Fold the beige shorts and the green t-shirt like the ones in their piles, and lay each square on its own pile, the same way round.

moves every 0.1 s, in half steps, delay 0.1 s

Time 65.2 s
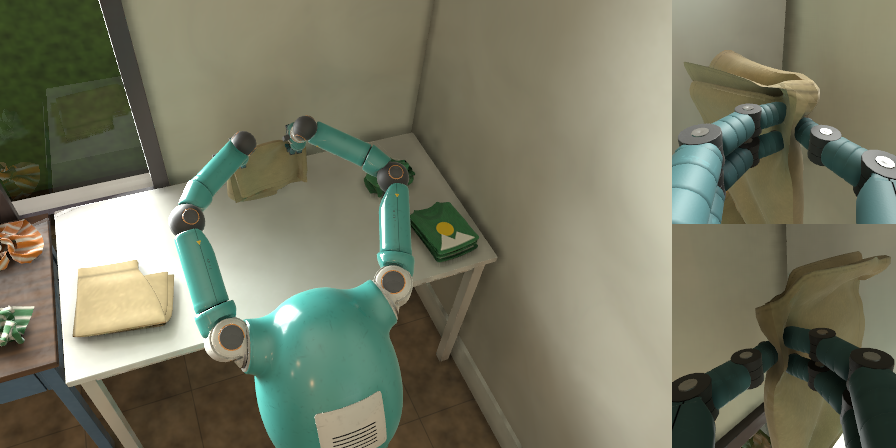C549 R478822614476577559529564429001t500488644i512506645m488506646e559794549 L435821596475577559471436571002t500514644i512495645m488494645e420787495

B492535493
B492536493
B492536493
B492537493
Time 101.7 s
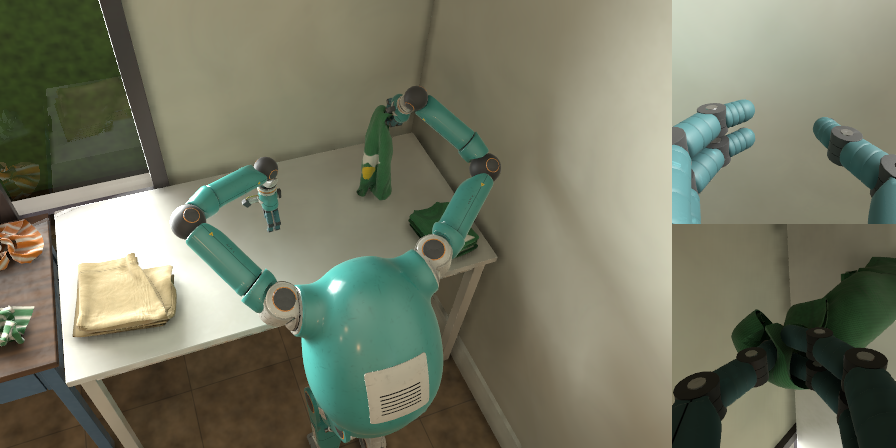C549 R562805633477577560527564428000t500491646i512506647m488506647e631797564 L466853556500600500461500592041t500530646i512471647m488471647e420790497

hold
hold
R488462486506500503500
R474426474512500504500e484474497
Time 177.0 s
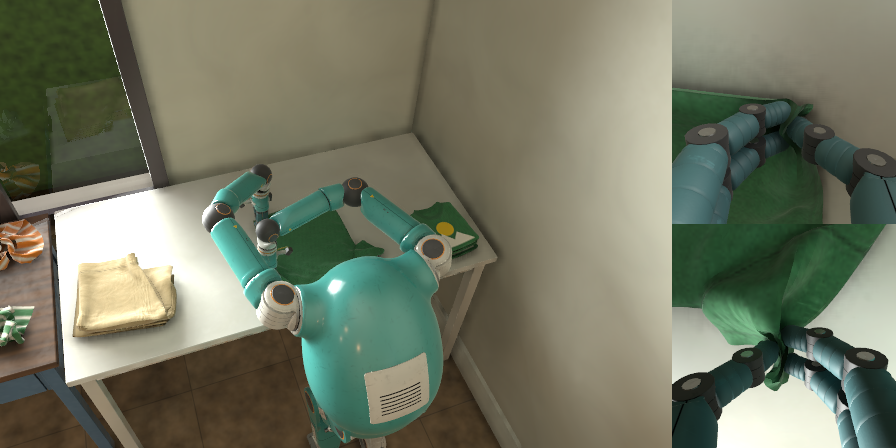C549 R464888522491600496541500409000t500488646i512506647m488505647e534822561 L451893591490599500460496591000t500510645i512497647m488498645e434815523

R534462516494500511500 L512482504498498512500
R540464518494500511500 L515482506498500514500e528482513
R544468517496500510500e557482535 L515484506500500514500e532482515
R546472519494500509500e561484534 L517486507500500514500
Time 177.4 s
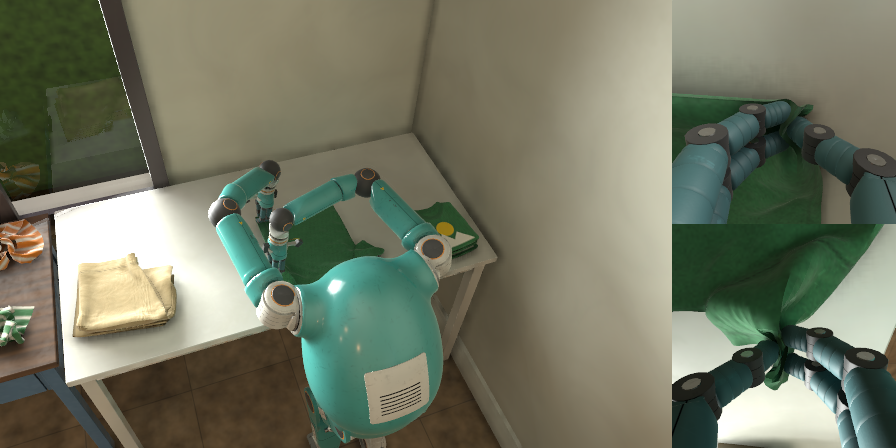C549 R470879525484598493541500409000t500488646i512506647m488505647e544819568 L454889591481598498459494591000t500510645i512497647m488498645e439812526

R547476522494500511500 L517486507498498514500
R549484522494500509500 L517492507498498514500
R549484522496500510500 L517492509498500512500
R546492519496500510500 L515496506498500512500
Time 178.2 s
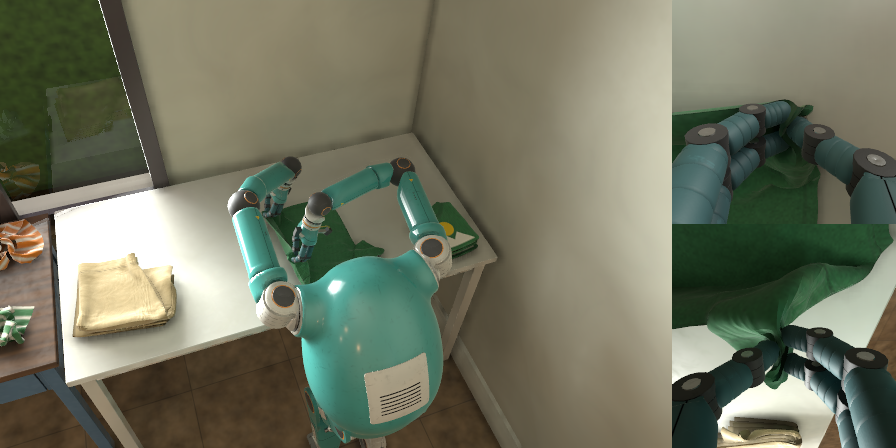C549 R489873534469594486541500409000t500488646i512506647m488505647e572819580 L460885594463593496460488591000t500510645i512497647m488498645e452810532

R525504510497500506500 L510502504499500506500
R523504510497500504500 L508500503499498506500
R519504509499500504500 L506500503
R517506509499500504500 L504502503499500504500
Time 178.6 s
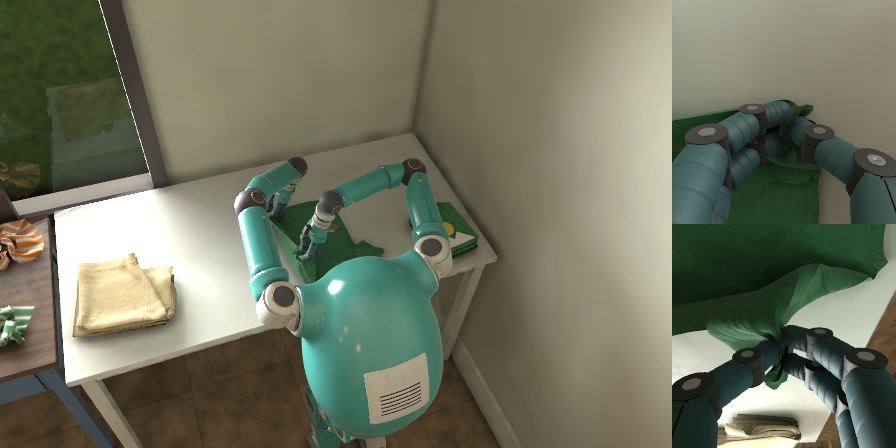C549 R495873536465593484541500409000t500488646i512506647m488505647e581821582 L462886595458591495460487591000t500510645i512497647m488498645e456811533

R513506506 L504502501499500504500
R508504503498500502500
hold
hold
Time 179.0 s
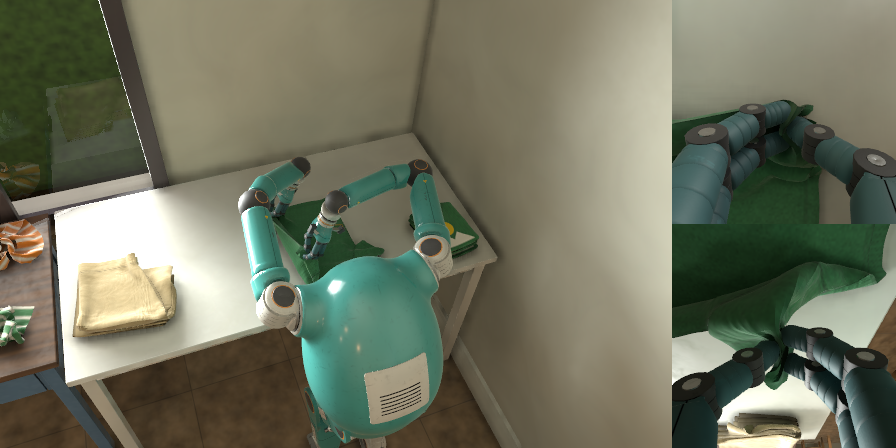C549 R498874538463592484541500409000t500488646i512506647m488505647e585822582 L463886595456590494460486590000t500510645i512497647m488498645e458812534

hold
hold
R494498497 L498500500
R487496494 L494500499
R479496491502500498500 L492500497
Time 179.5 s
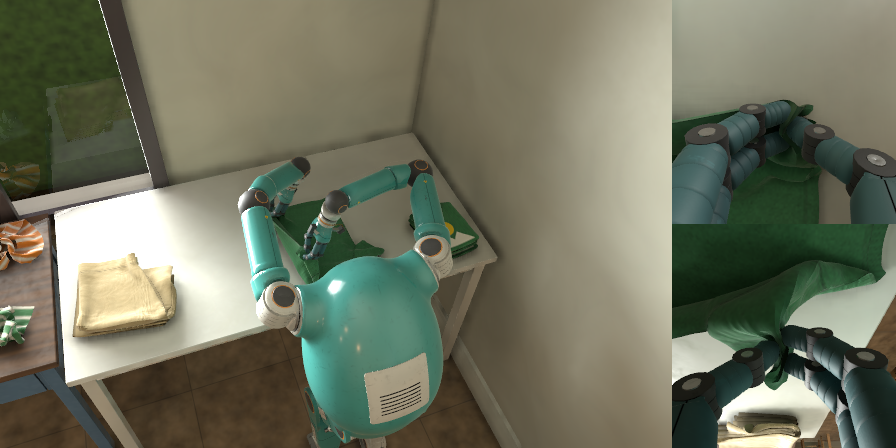C549 R497874537463591483541500409000t500488646i512506647m488505647e585822582 L463886595456590494460486590000t500510645i512497647m488498645e458812534

R473496490 L490502496502500498500
R466496484500500498500 L490502496
R460496484501502496500 L489500494500500498500
R456498481 L485500494501500496500
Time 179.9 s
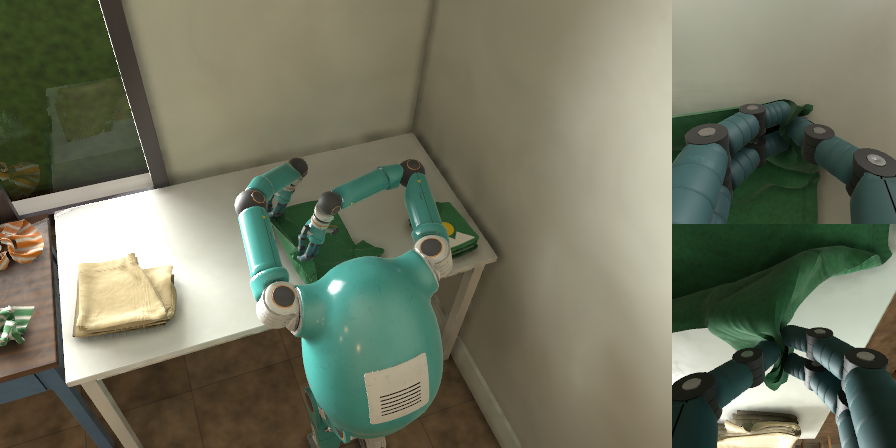C549 R492873535464592484541500409000t500488646i512506647m488505647e577821581 L461886595457590495460485590000t500510645i512497647m488498645e455811533

R453502478503500496500 L485502494501502496500
R451508478503500494500e436490482 L485506494501502494500
R451514478503500494500 L485508494501500494500
R456520481503500496500 L485508494501500494500
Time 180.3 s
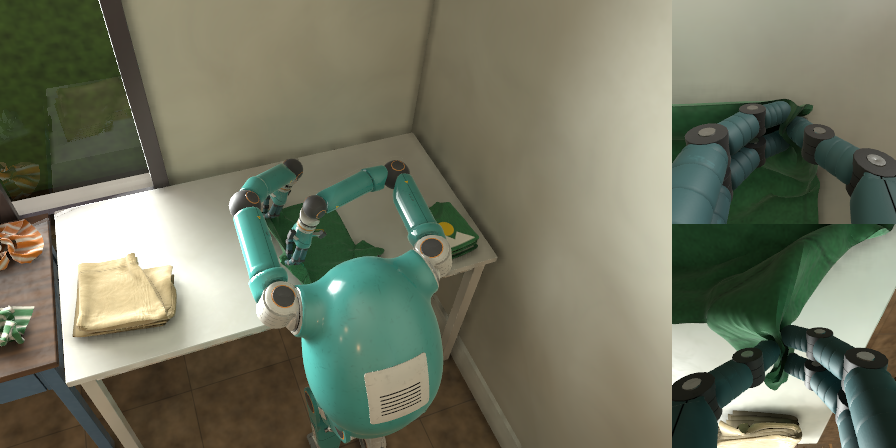C549 R482874530468594486540500408000t500488646i512506647m488505647e564820578 L458886593459591496460486591000t500510645i512497647m488498645e451810531

R462524484503500496500 L491510494
R469524489 L492508497501502496500
R475520490500500498500 L492508497501500496500
R481518491500500498500 L494506497
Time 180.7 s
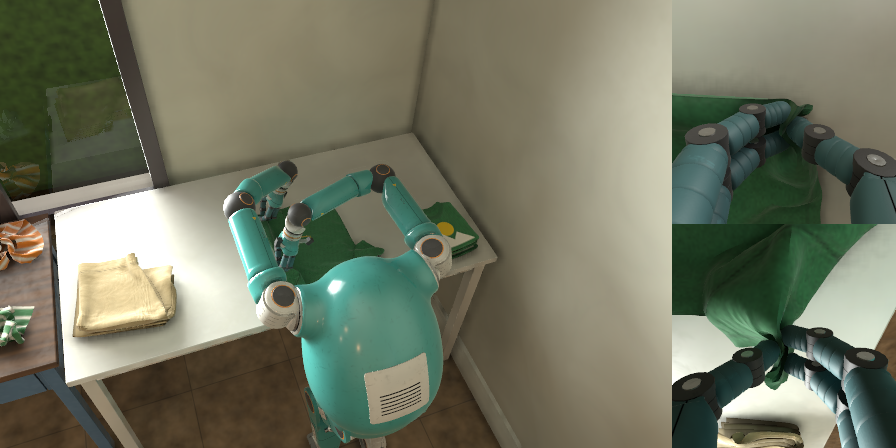C549 R473879527471595487540500409000t500488646i512506647m488505647e554821574 L455888592463593497460487591000t500510645i512497647m488498645e447811530

R487514494 L496504497500500498500
L498502500
R498502500
hold
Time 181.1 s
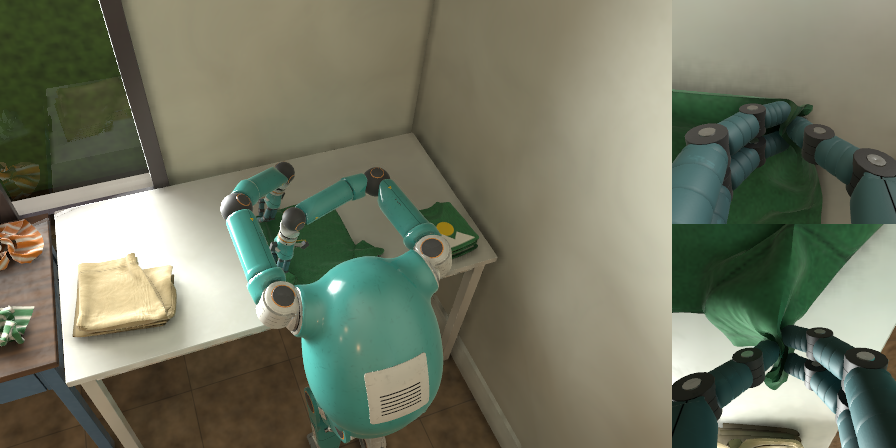C549 R470882525472595487540500409000t500488646i512506647m488505647e551823573 L454889592464593497460488591000t500510645i512497647m488498645e446811529

hold
R500500500500500498500
hold
hold
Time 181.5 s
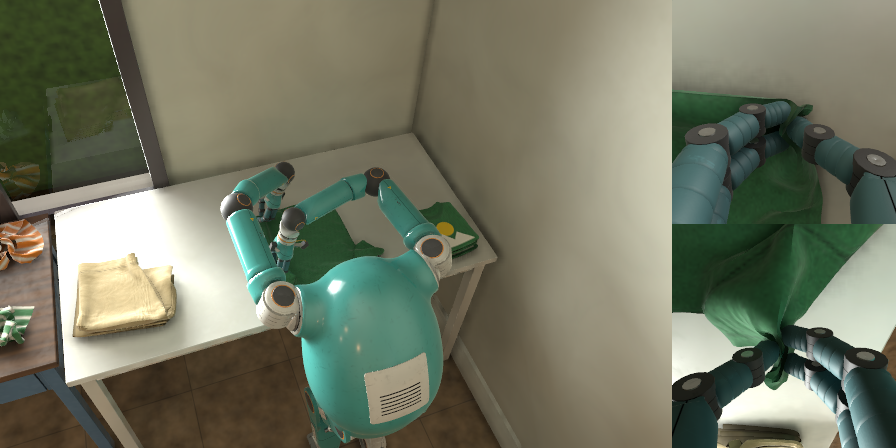C549 R470882526472595488540500409000t500488646i512506647m488505647e550823573 L454889592464593497460488591000t500510645i512497647m488498645e446811529

hold
R502500500500500502500
R504500501499500504500 L502500500500500502500
R506500503497500506500 L502502500499500504500
R508500503497500506500 L504500503499500506500
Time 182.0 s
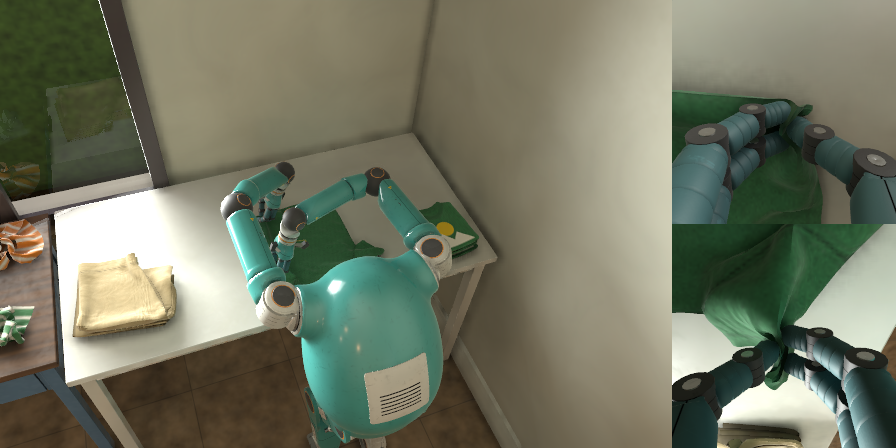C549 R471882526471595487541500409000t500488646i512506647m488505647e551823573 L455889592464593497460487591000t500510645i512497647m488498645e446811529

R507502505497500506500 L504500503
R510502504497500506500 L504500503499500506500
R511502506497500506500 L502502500499498506500
R513502506497500508500 L504500501499498506500
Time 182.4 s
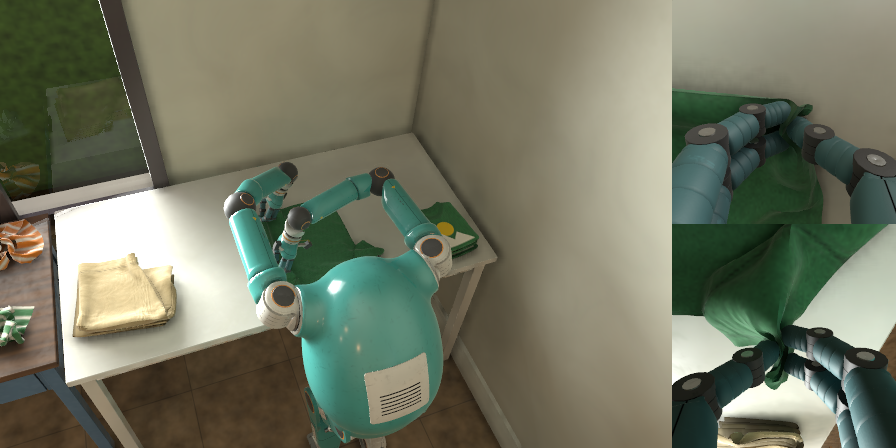C549 R472882526467593485541500409000t500488646i512506647m488505647e555825575 L455889592460592496460487591000t500510645i512497647m488498645e449812531

R515504506496500510500 L506500503499500508500
R517504507496500512500 L508500503498500510500
R520504511494502511500 L508502503498498510500
R524504512494500511500 L508502503498498510500
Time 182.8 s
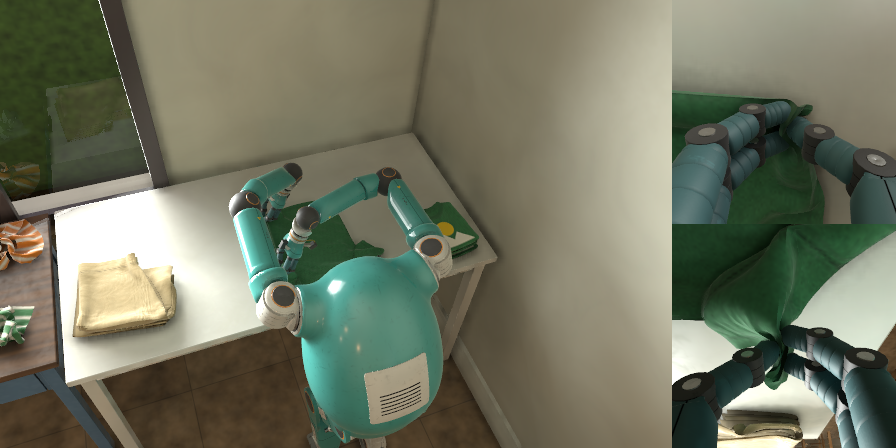C549 R475883528461590483541500409000t500488646i512506647m488505647e562827578 L456889593455589495460485590000t500510645i512497647m488498645e452812532

R529504511494500513500 L508502503498498512500
R531504511494500513500 L508500503498498512500
R534506516494500513500e565516510 L510500504498498512500
R538506518494500515500e570516507 L508500503498498512500
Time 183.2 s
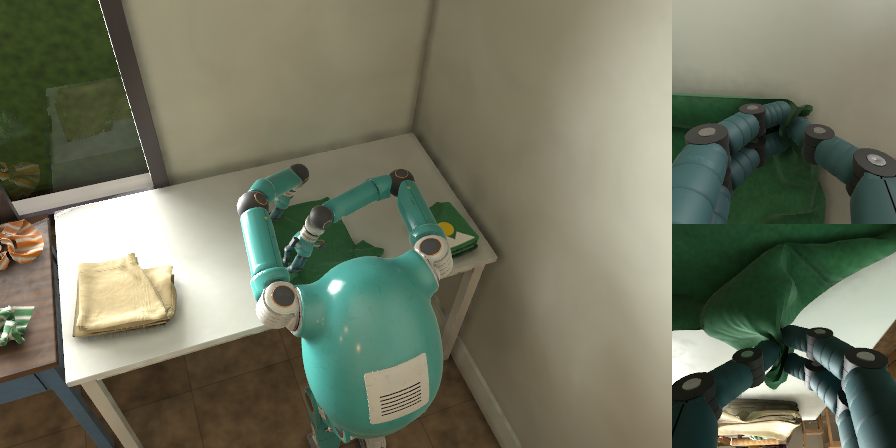C549 R481883530452585479540500408000t500488646i512506647m488505647e573832581 L458890593448585493460483590000t500510645i512497647m488498645e458814534

R540508516494500513500t500529483e574516506 L508502503500498512500
R540510516494500511500 L510504504500498512500
R538508516497500508500 L509500506498498512500
R538510516499500504500 L510504504498498512500
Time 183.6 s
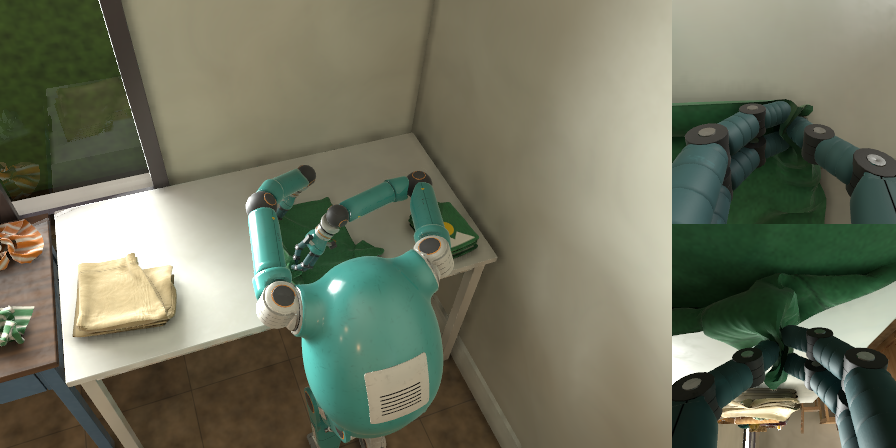C549 R489885534444579475540500408000t500488646i512506647m488505647e589835582 L459890594441580491460480589000t500510645i512497647m488498645e464816536

R534508516499500504500 L510502504500498512500
R532508513 L508502503500498512500
R530510513 L508502503500498510500
R526510512 L508502503501498508500
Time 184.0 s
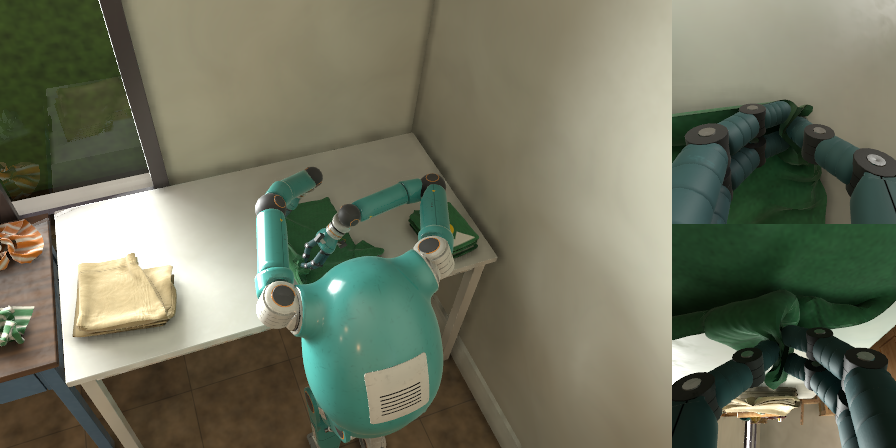C549 R497886537442577475540500408000t500488646i512506647m488505647e600837581 L461890595434575490460477589000t500510645i512497647m488498645e470820538

R523508510 L508502503501498508500
R523508510 L508504503501498508500
R519508507 L508504503501500506500
R517508507e521494497 L508504503501500506500
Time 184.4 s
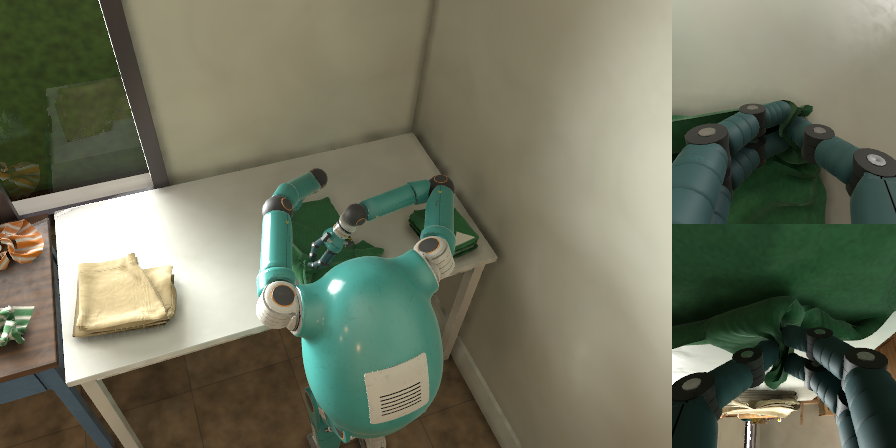C549 R502888539442577475540500408000t500488646i512506647m488505647e606837580 L463891595430570489460475588000t500510645i512497647m488498645e475823538

R513506506e516492499 L507504505
R511506506 L510506504499500504500
R510504504 L508504503501498504500
R510504504 L508504503
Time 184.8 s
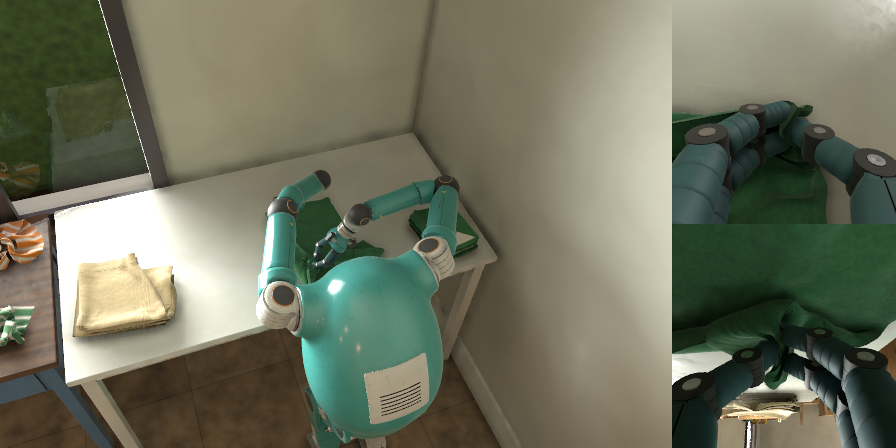C549 R505890541442577475540500408000t500488646i512506647m488505647e610836579 L465892596427568489461473588000t500510645i512497647m488498645e480826539

R506504503 L504502503500500502500
R502502500
hold
hold
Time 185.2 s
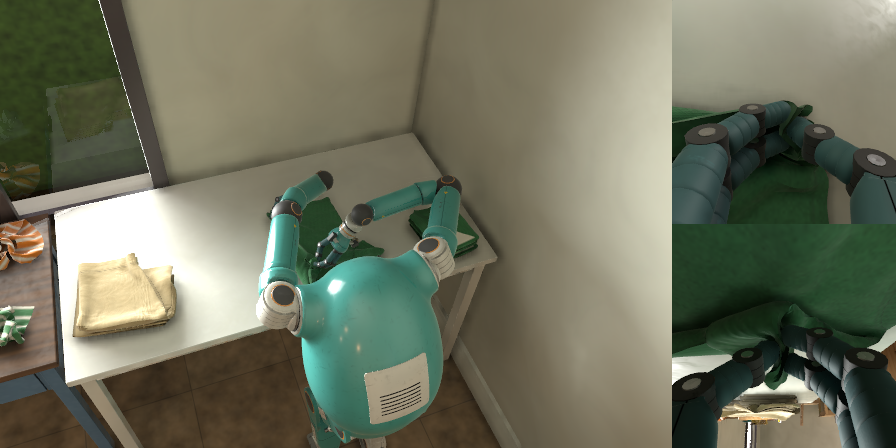C549 R506890541442577475540500408000t500488646i512506647m488505647e611836579 L465892597426567488461472588000t500510645i512497647m488498645e481828539

R502500500m500477487 L502500502
R504500503t500523487i500484491m500483490 Lt500480489i500516491m500512493
R506502503t500508495i500498496m500498496 L504500503502500498500t500494496i500501497m500499498
R506502503t500496499i500508499m500509499 L506500503t500505500i500489500m500488501
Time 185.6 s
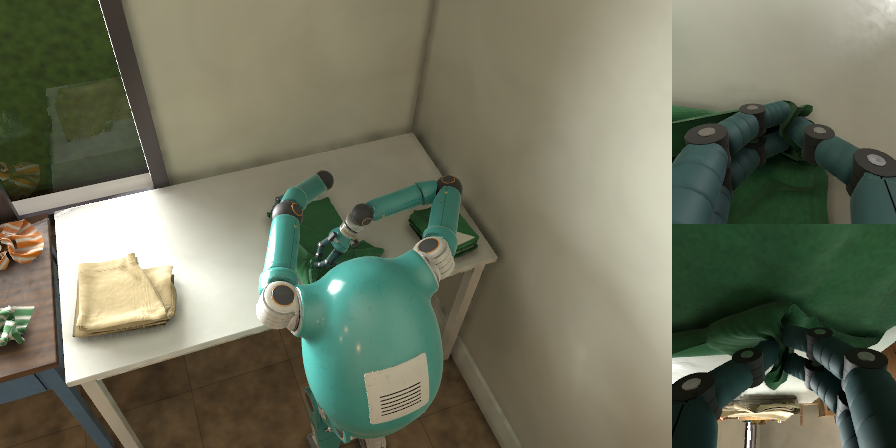C549 R507890542442577475540500408000t500489646i512506647m488505647e612836579 L466892597427567489461472588000t500510645i512497647m488498645e482828539

R508502503t500494500i500510500m500511500 L508500503502500498500t500507501i500487500m500486501
R512502504t500493501i500510501m500511501 L510500504503502496500t500509502i500487501m500487502
R512502504t500496501i500505501m500506501 L510500504t500505501i500494500m500494501
R510502504500498498500t500499500i500501500m500501500 L510500504502500498500t500501500i500499500
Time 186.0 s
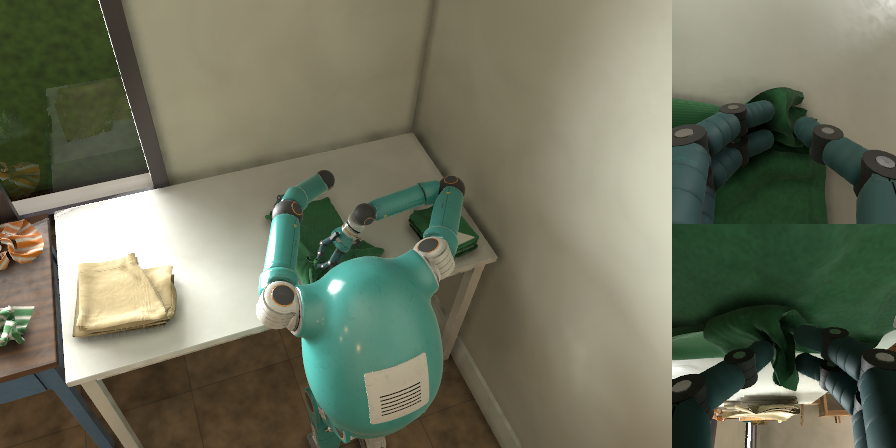C549 R509891542442577475540500408016t500483645i512516646m488516647e614836578 L467892598428569491461471588016t500517645i512484647m488484646e482827539

R510504504 L510502504502500498500m500501500
R507502505 L506500503
R506502503 L506500503500502498500
hold
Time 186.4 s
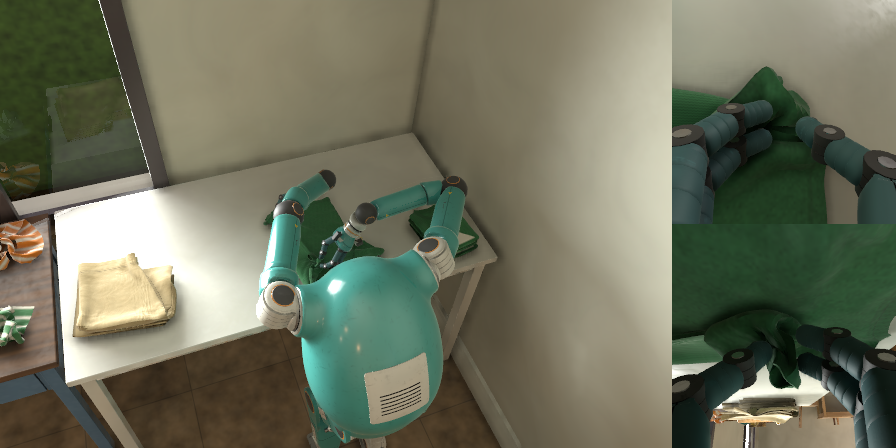C549 R510891543443578474541500409016t500483645i512516646m488516647e615835578 L469892598428569491461471587016t500517645i512484646m488484647e483827539

R502500500
hold
hold
hold
R502494500500500498500 L502492500503500496500t500509500i500491500m500491500
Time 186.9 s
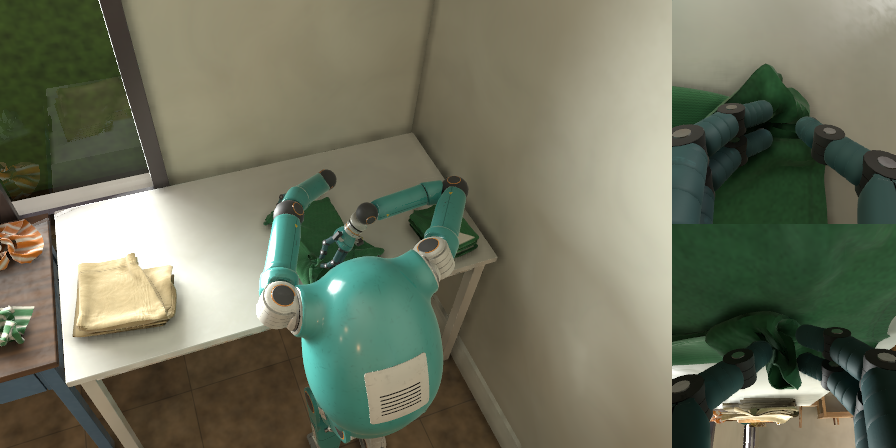C549 R511891543443578474541500409016t500483645i512516646m488516647e616835578 L469892599429570492461471588016t500517645i512484646m488484647e483827539

R502488500503500496500 L502484500503502492500t500517500i500483500m500483500
R502484500503500496500 L502480500503502492500
R502484500503500494500 L502480500503502492500
R504482503503500494500 L502478502506504491500
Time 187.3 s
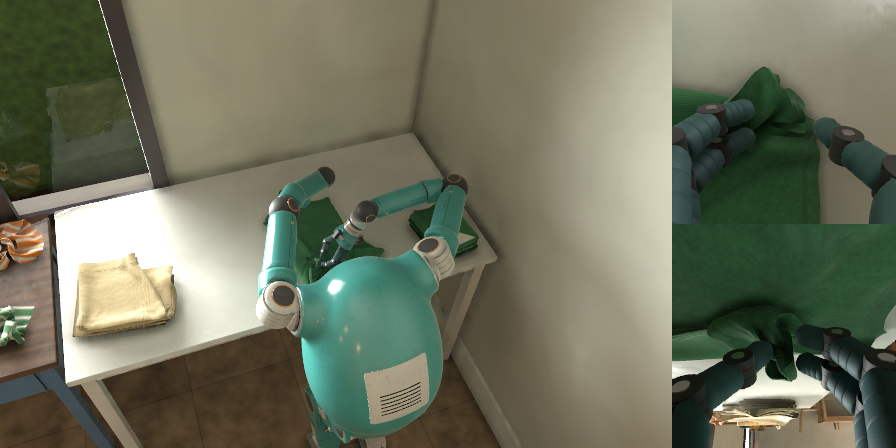C549 R511889543445580476541500409016t500483645i512516646m488516647e616833578 L470889599432573494461471587045t500532645i512469647m488470647e480823539

R502480502503500494500 L502476500506504489500
R502480500503502492500 L500478498504504486500
R502478500503500492500 L500480500504504486500
R500478500504500490500 L500486500506508485500
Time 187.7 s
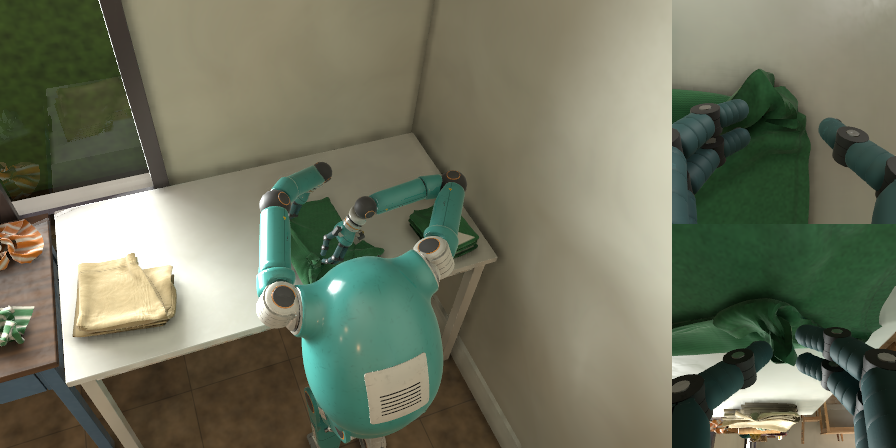C549 R512885544449583478540501408016t500483645i512516646m488516647e614830579 L470884599438579499461471587049t500534645i512467647m488467647e473815538

R500480500504500490500e479472505 L498490498506512485500
R498484500504500488500 L495494495504514486500
R496488499504500486500 L493496493504516485500
R491492494506500487500 L491496491505520483500
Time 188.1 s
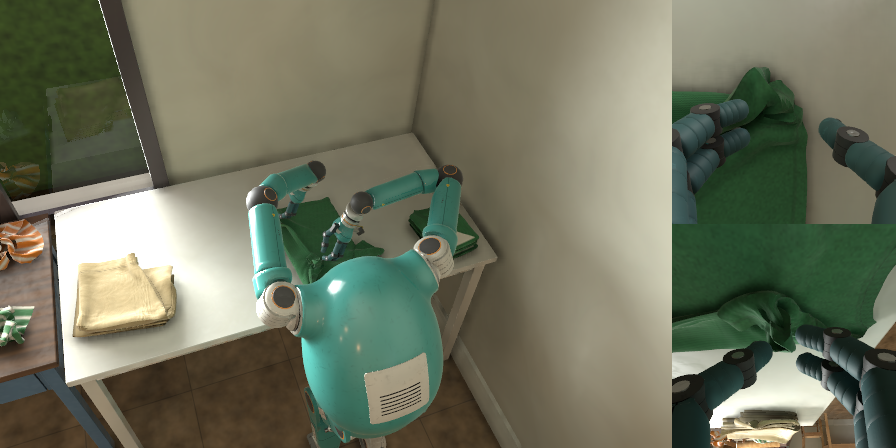C549 R512881544455587480540500408016t500483645i512516646m488516647e610825580 L470882598447585508466471589049t500534645i512467647m488467647e464809535

R483492493506500487500 L487494490507522483500
R475492490506500485500 L486496486507522483500
R470492487506500485500 L482496483505522481500e433476465
R466494484506500485500 L481496481505522479500
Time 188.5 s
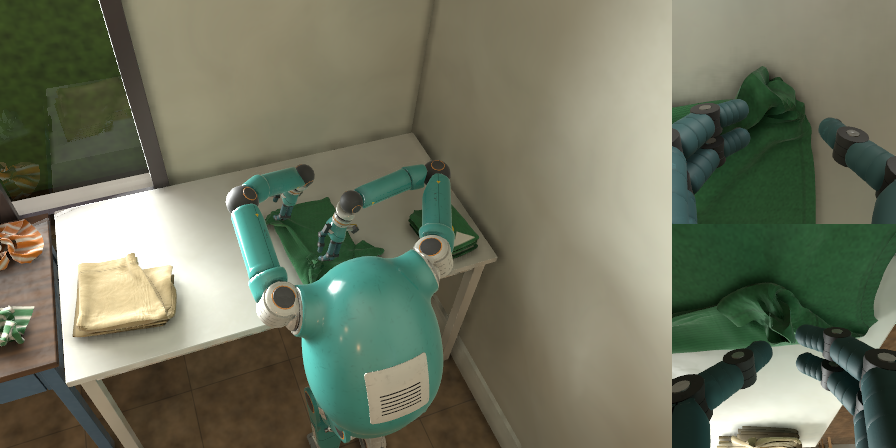C549 R507879542466593485540500409016t500483645i512516646m488516647e595821582 L467881596463590521479470593049t500534645i512467647m488467647e447802527

R464496484506500485500 L479496480507524479500
R464496484507500483500 L479498480507524479500
R464498484507500483500 L481498481507524481500
R464504484506500485500 L481498479507524481500
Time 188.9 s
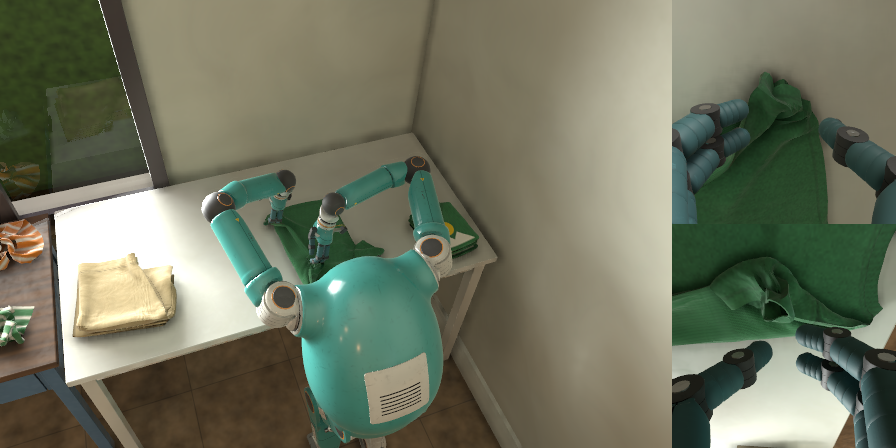C549 R501879539477597489540500409016t500483645i512516646m488516647e582818582 L464881592479593530489467594049t500534645i512467647m488467647e435801520

R466510484508500485500 L483498481507524481500
R468516485506500485500 L484500485507522483500
R468522487506500487500 L486502486504522485500
R473526490506500489500 L490506486504522490500
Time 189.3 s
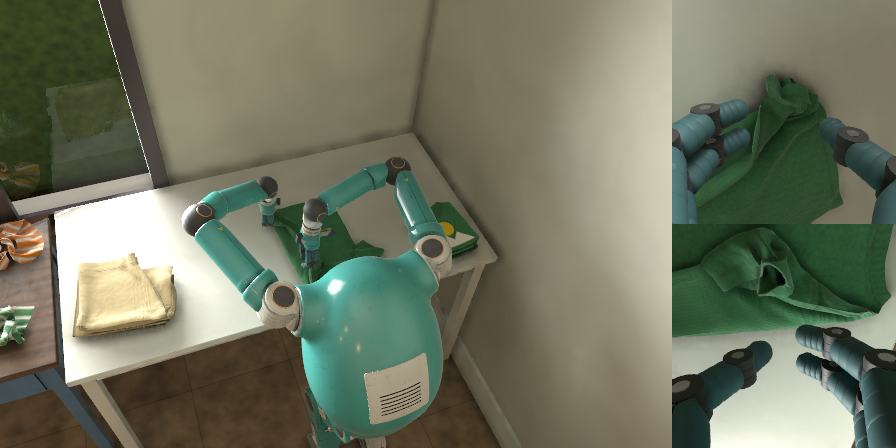C549 R494882536488599494540500409016t500483645i512516646m488516647e567816579 L461881589497593537501463593049t500534645i512467647m488467647e423802510

R481524493506500489500 L492508489505522497500
R489522494504500490500 L494512489504522499500
R494522497503500492500 L493516491504520499500
R498522500503500494500 L495518493504518499500
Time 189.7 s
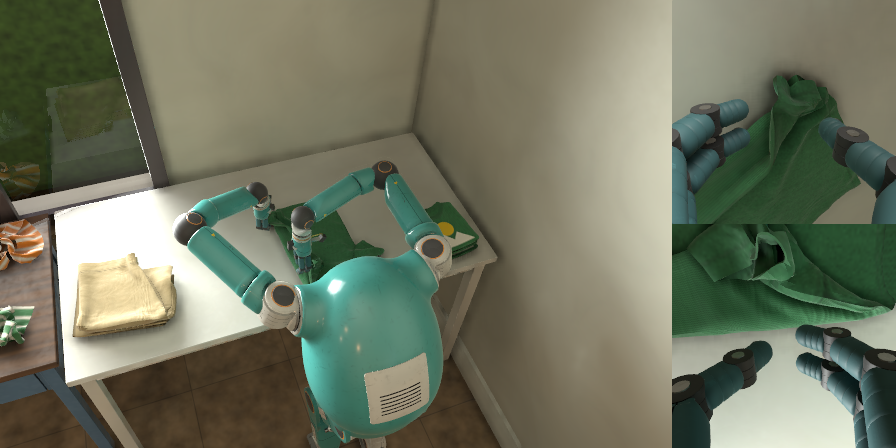C549 R490887534496600498541500409016t500483645i512516646m488516647e557818575 L459883586507591540515460590049t500534645i512467647m488467647e417805504

R498522500 L497518495502516498500
R498520500500500498500 L498516498502514500500
R498520500500500498500 L500518500502510500500
R498518500502500498500 L503522505500506500500e503504507
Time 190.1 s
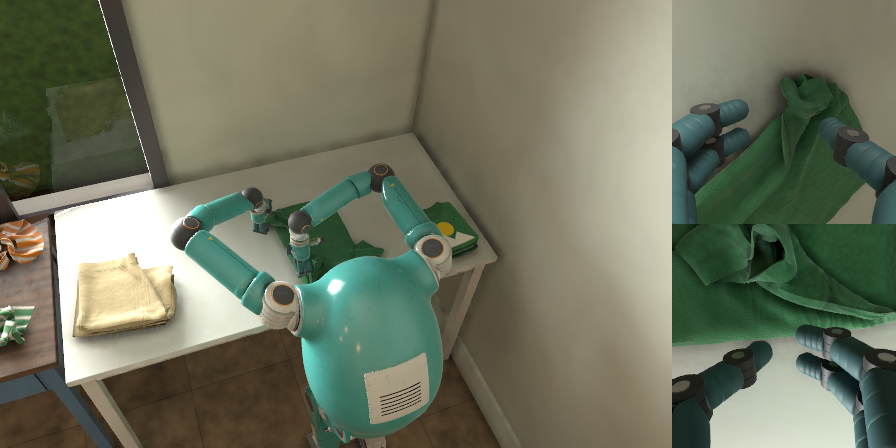C549 R490891534498600499541500409016t500483645i512516646m488516647e554820574 L459886585511591541525458587049t500534645i512467647m488467647e415808502

R500516500502500498500e489500494 L505524507500504500500
R500514500500500498500 L505524509500504500500
R500512500500500498500 L503522509
R500510500 L501516504
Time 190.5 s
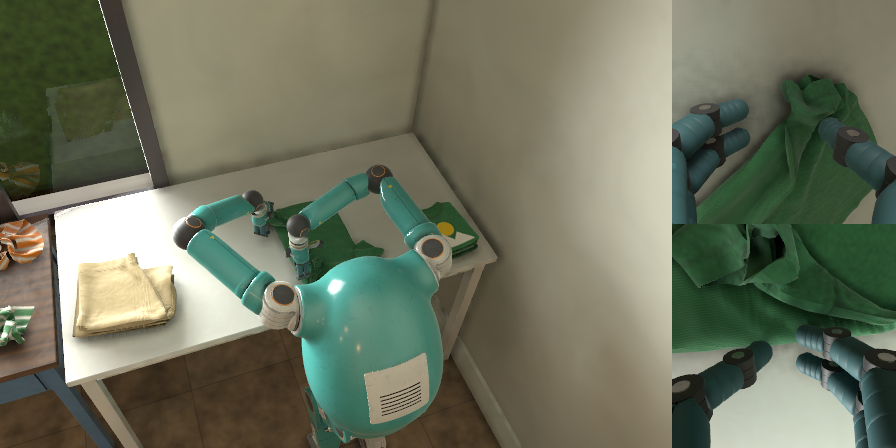C549 R490895534500600500541500409016t500483645i512516646m488516647e552821573 L459891587513590541528457586049t500534645i512467647m488467647e416810504

hold
hold
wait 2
R504500501 L503498505500502500500
R510500504 L507498509
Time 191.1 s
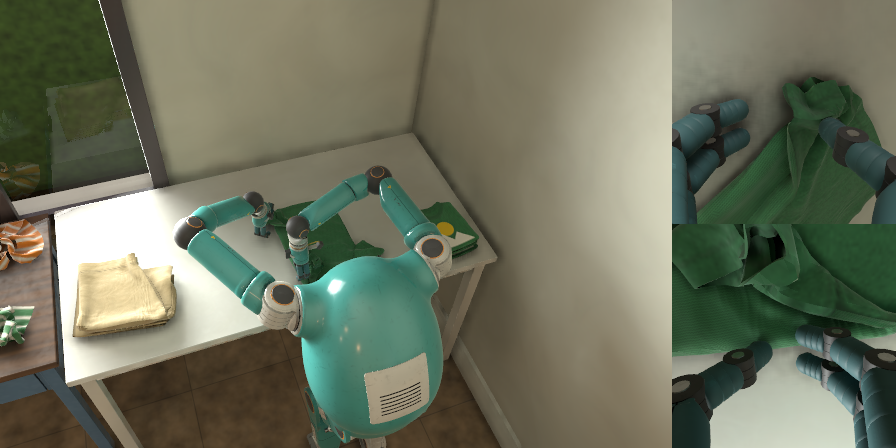C549 R490896534500600500541500409016t500483645i512516646m488516647e552822573 L459893587513591540528458586049t500534645i512467647m488467647e416811505

R512502504 L509498509500502500500
R511502506 L508498511500502500500
R513502506 L508498511500502500500
R515502506 L510498514500502500500
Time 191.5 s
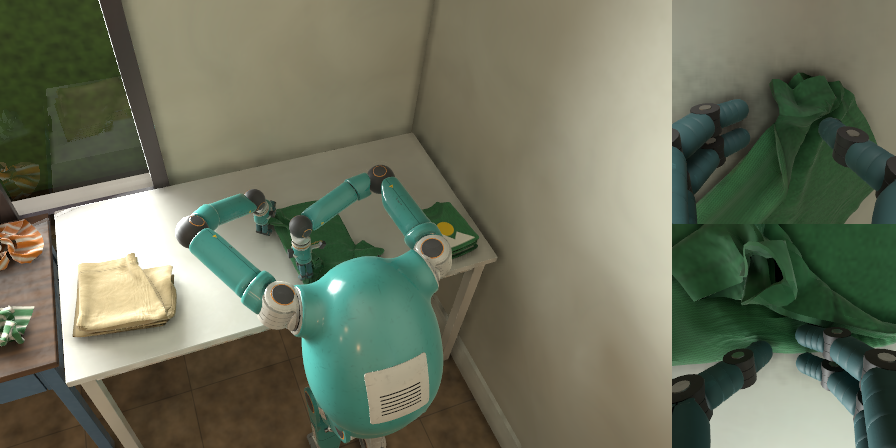C549 R492896535500600500541500409016t500483645i512516646m488516647e554822574 L461892590514590540529457586049t500534645i512467647m488467647e418811506

R517502507 L512496516500504500500
R519502509 L511496518500504500500
R523502510 L511498520500504500500
R524502512 L513498522500506500500
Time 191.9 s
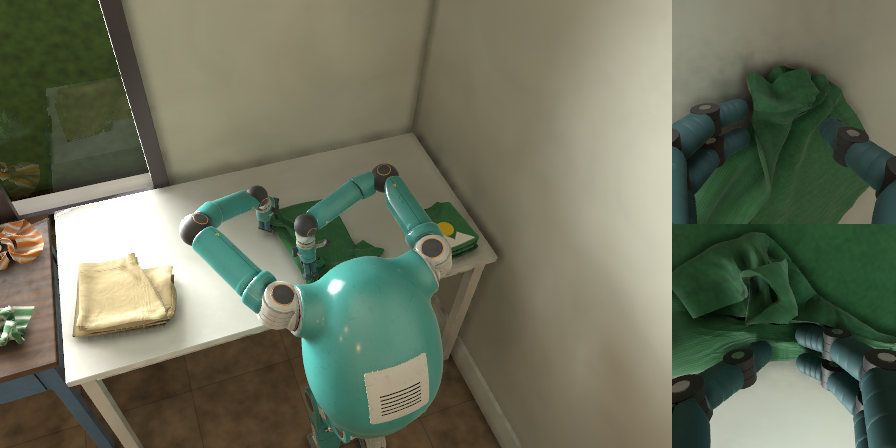C549 R496896537500600500541500409016t500483645i512516646m488516647e557822576 L464892593515591540531458585049t500534645i512467647m488467647e420812509

R526500512 L514498525500510500500
R530500513 L512500524500512500500
R532500515 L512500526500514500500
R534502518 L512500526500514500500
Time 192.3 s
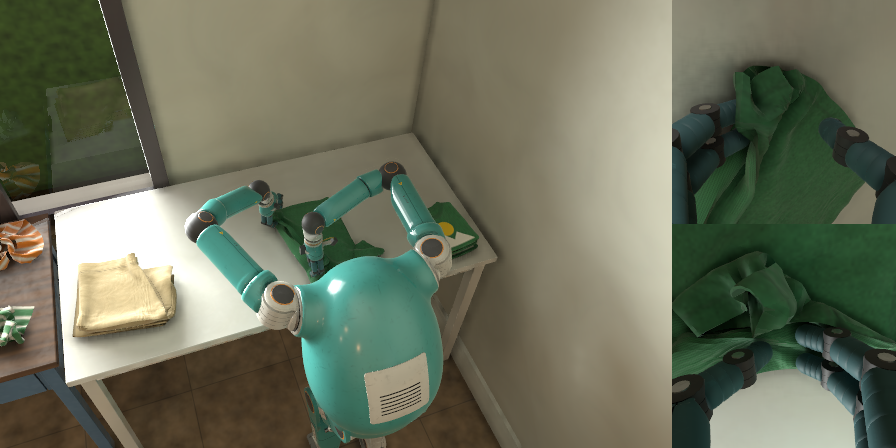C549 R502896540500600500541500409016t500483645i512516646m488516647e563821578 L466891598518591538538458582050t500534645i512467647m488467647e423814513

R534502518 L514500527500516500500
R534502518 L516500525502516500500
R535500520 L519500523502516500500
R535502520 L519500521500514500500
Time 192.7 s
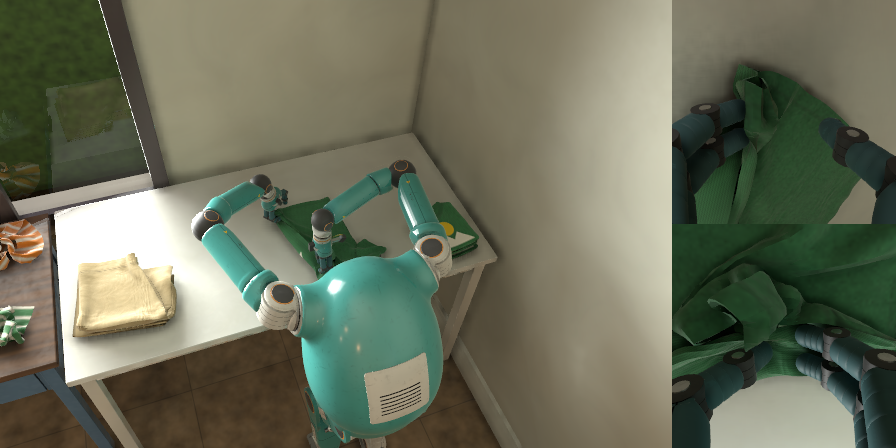C549 R510897544500600500541500409016t500483645i512516646m488516647e572821580 L470891604522590536547457577050t500534645i512467647m488467647e426817517

R533502520 L521500522500514500500
R534502518e536492504 L523502522500514500500
R532502517 L523502522500514500500
R530500517 L521502520500512500500
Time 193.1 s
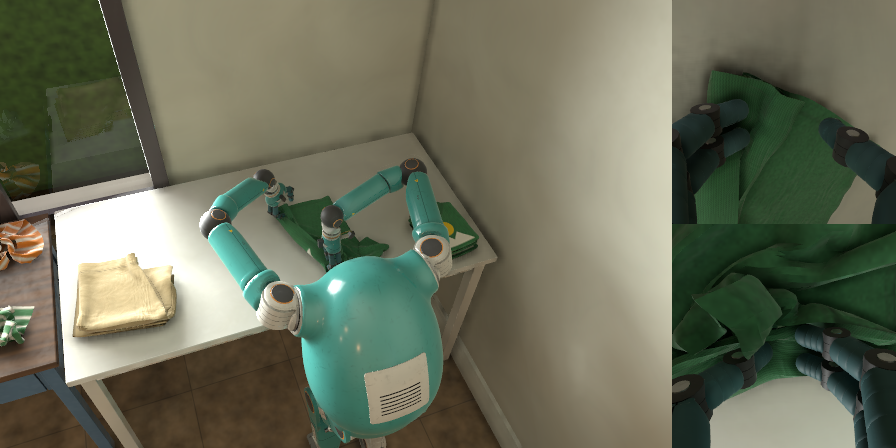C549 R517897548500600500541500409016t500483645i512516646m488516647e580820582 L475891609526591534555457572050t500534645i512467647m488467647e431821521

R526500516 L521500518500508500500
R524500514 L521500518500506500500
R522500514 L520500515500504500500
R520500511 L520502513502504500500
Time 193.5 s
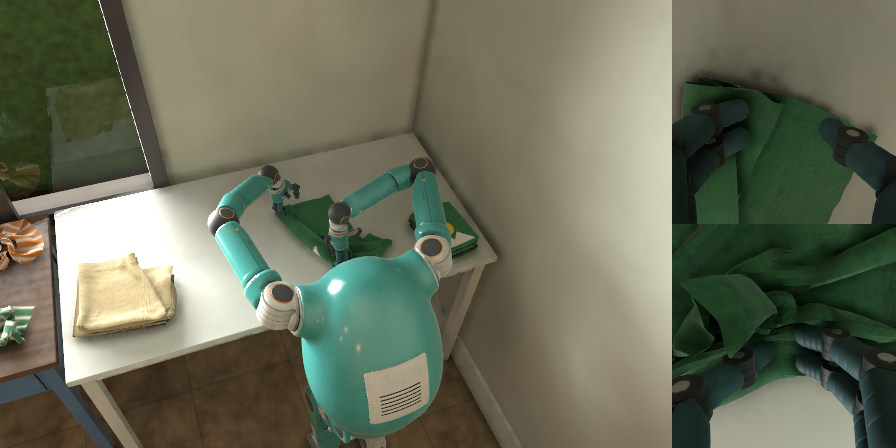C549 R522897551500600500541500409016t500483645i512516646m488516647e587820582 L479891612528591532560458568050t500534645i512467647m488467647e436823525

R517500511 L516500513502504500500
R515500508 L514500512500504500500
R513500508 L513500510500504500500
R511500506 L513500508
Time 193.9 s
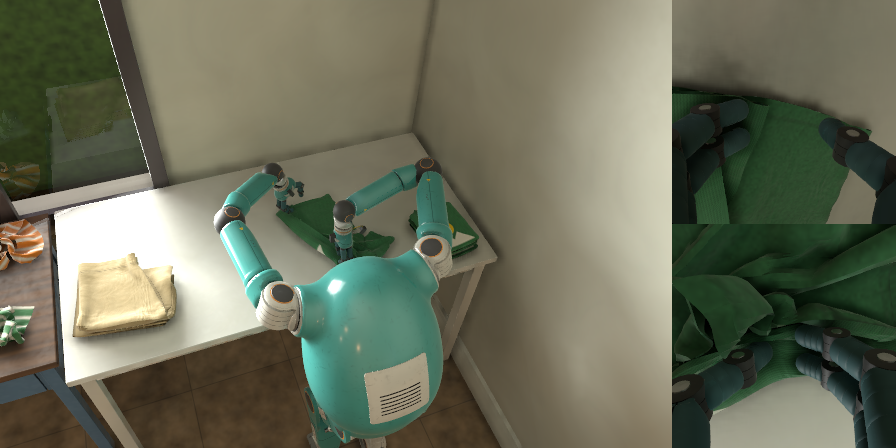C549 R526897553500600500541500409016t500483645i512516646m488516647e592819582 L483891615529590531562457566050t500534645i512467647m488467647e440825528

R511500506 L511500508500502500500
R509500506 L509500506500502500500
L506500503
L502500502
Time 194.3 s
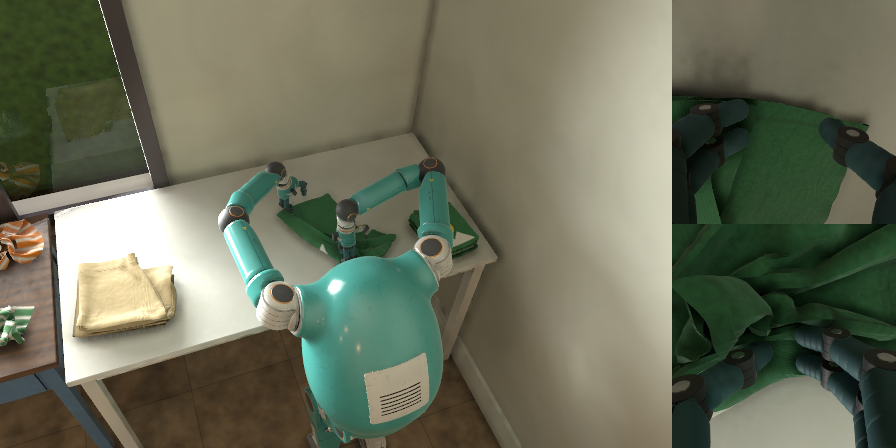C549 R528897554500600500541500409016t500483645i512516646m488516647e595819582 L485892616529591531563458565050t500534645i512467647m488467647e442825529

hold
hold
R498502500
R494504497
R491502494
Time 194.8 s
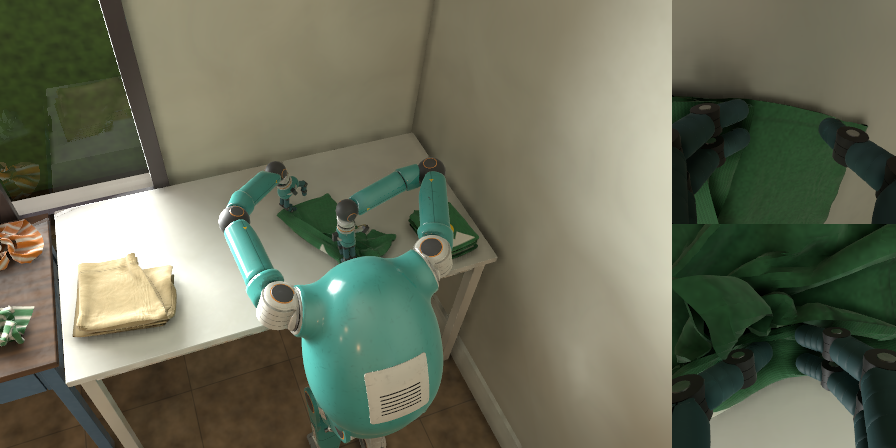C549 R528897554500600500541500409016t500483645i512516646m488516647e595819582 L485892616529590531563457565050t500534645i512467647m488467647e443825529

R489500494
R485500492
R483502489
R482500487
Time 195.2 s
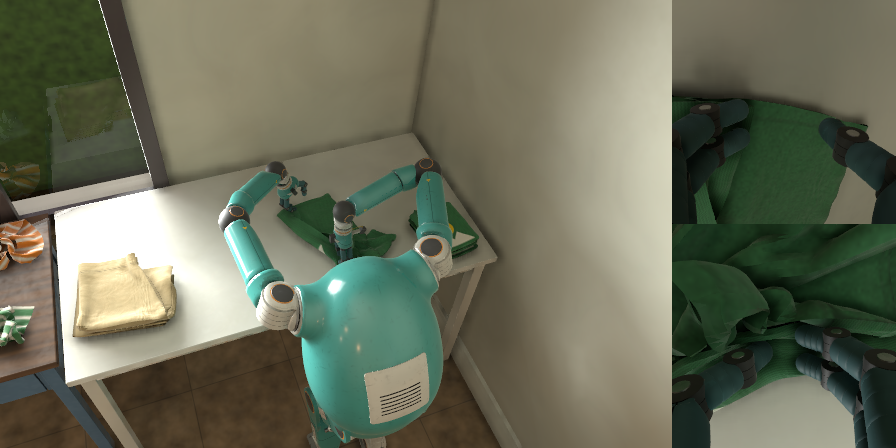C549 R525897553500600500541500409016t500483645i512516646m488516647e592820582 L485892616529590531563457565050t500534645i512467647m488467647e443825529

R478500486e470496499
R474500484
R474500484
R474500484
